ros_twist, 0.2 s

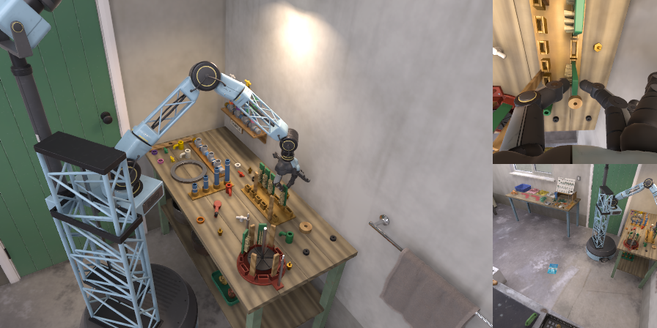R 543 -567 161, 6 -3 -100, 81 -58 7, 17, tips 0 -21 175, 30 125 157, 0 19 178, -30 119 162. Base. Camera -801 -874 1291, 75 29 -59, 39 -92 5

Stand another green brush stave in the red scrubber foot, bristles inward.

twist: {linear: {x: -0.001, y: 0.001, z: -0.004}, angular: {x: 0.00, y: 0.00, z: 0.00}}
gripper: {position: 0.011}
thumb: {thumb_x: 0.000, thumb_y: 0.009, thumb_z: 0.000}
index: {index_x: 0.000, index_y: 0.000, index_z: 0.000}
middle: {middle_x: 0.000, middle_y: -0.009, middle_z: 0.000}
ring: {ring_x: 0.000, ring_y: 0.000, ring_z: 0.000}
cmd_vel: {linear: {x: 0.000, y: 0.000}, angular: {z: 0.00}}
